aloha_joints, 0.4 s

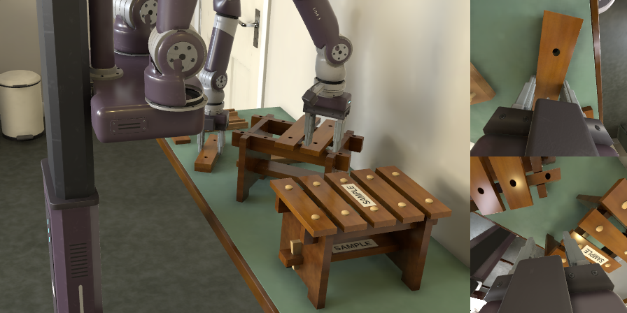R joints 5 4 57 87 1 32 -51, 400 -216 253, 0 1 -100, 72 -70 -1, 56. L joints 22 57 37 99 0 -13 -142, 300 286 27, 0 0 -100, -87 50 0, 49. Torso joints 839. Base. Camera -278 -1428 842, 33 85 -42, 94 -34 5
[0.388, 0.991, 0.653, 1.733, -0.005, -0.232, -2.477, 0.52, 0.085, 0.064, 0.995, 1.519, 0.015, 0.563, -0.896, 0.60, 0.839, 0.000, 0.000, 0.000]

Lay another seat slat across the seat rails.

[0.385, 0.906, 0.651, 1.802, -0.004, -0.214, -2.475, 0.42, 0.086, 0.063, 0.995, 1.519, 0.015, 0.563, -0.897, 0.60, 0.839, 0.000, 0.000, 0.000]
